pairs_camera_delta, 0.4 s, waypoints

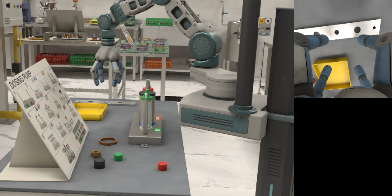R -175 -76 1757, -2 97 22, 57 19 -80, 87, tips 0 -53 157, 53 0 157, 0 53 157, -53 0 157. Base. Camera 463, 3 -97 -24

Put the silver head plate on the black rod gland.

position x=-17 y=+28 z=+37 rotation rx=+1.0 ry=-6.6 rz=-1.3 grip=+1 thumb thumb_x=+0 thumb_y=+0 thumb_z=+0 middle middle_x=+0 middle_y=+0 middle_z=+0 ring ring_x=+0 ring_y=+0 ring_z=+0 | base forward=+0 left=+0 turn_left=+0.0
